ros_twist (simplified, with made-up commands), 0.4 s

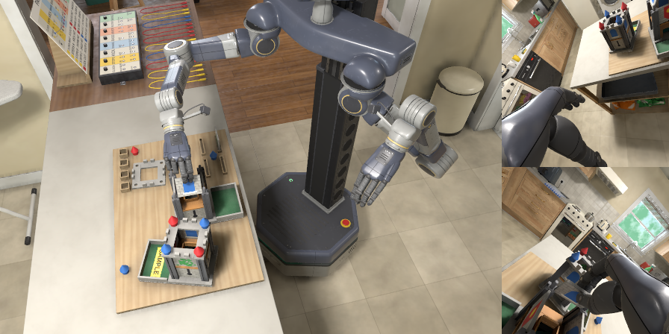R 595 2 224, 22 31 -92, 44 81 38, 2, tips 15 39 125, 24 56 125, 6 56 126, -10 42 56, -22 42 51. L 275 411 279, 0 0 -100, -100 0 0, 96, tips 15 12 123, 21 -106 124, 4 -106 125, -13 -107 122, -28 -104 102. Base. Camera 970 745 1219, -41 -49 -77, -74 67 -3

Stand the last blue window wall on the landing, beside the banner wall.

right_twist: {linear: {x: 0.022, y: 0.026, z: -0.001}, angular: {x: -0.41, y: 0.31, z: -0.03}}
right_gripper: {position: 0.000}
right_thumb: {thumb_x: 0.000, thumb_y: 0.000, thumb_z: 0.000}
right_index: {index_x: 0.000, index_y: 0.000, index_z: 0.000}
right_middle: {middle_x: 0.000, middle_y: 0.000, middle_z: 0.000}
right_ring: {ring_x: 0.000, ring_y: 0.000, ring_z: 0.000}
right_little: {little_x: 0.000, little_y: 0.000, little_z: 0.000}
left_twist: {linear: {x: 0.000, y: 0.000, z: 0.000}, angular: {x: 0.00, y: 0.00, z: 0.00}}
left_gripper: {position: 0.096}
left_thumb: {thumb_x: 0.000, thumb_y: 0.000, thumb_z: 0.000}
left_index: {index_x: 0.000, index_y: 0.000, index_z: 0.000}
left_middle: {middle_x: 0.000, middle_y: 0.000, middle_z: 0.000}
left_ring: {ring_x: 0.000, ring_y: 0.000, ring_z: 0.000}
left_little: {little_x: 0.000, little_y: 0.000, little_z: 0.000}
cmd_vel: {linear: {x: 0.000, y: 0.000}, angular: {z: 0.000}}
